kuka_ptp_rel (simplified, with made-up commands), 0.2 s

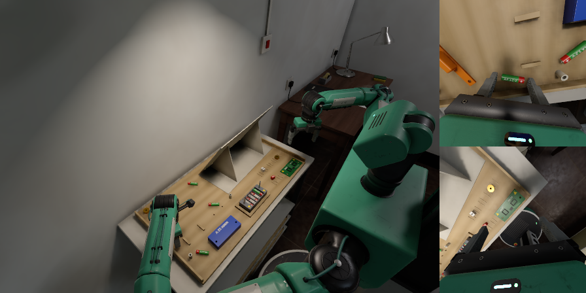R joints 126 79 -106 139 -72 97 -76, 355 -329 196, 1 0 -100, -69 -73 -1, 110. L joints 93 59 -102 106 88 -80 -67, 558 332 35, 0 0 -100, -91 41 0, 64. Torso joints 521. Camera 137 567 882, 47 -59 -65, -79 -62 -1

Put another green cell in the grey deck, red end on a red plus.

L: PTP_REL {A1 -0.06, A2 -0.01, A3 -0.02, A4 -0.01, A5 -0.03, A6 0.03, A7 -0.01}
L: GRIP(44.3)
